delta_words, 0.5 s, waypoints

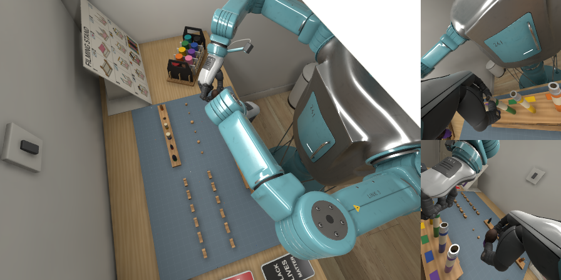R 13 542 437, 16 96 -21, -70 -4 -71, 5, tips 18 32 106, 18 60 108, 6 45 63. L 115 562 332, 0 100 0, -67 0 -74, 3, tips 17 -34 104, 19 -59 105, 6 -44 65. Base. Camera 717, 0 89 45, 100 0 0

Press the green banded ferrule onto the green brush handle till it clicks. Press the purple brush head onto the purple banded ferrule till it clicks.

R right 69 up 27 near 5 tipaway 1 ccw 2 close 5t500508496i502489494m500500501 L up 21 away 1 tipaway 0 open 6t499505501i499496501m500501504 B500500500
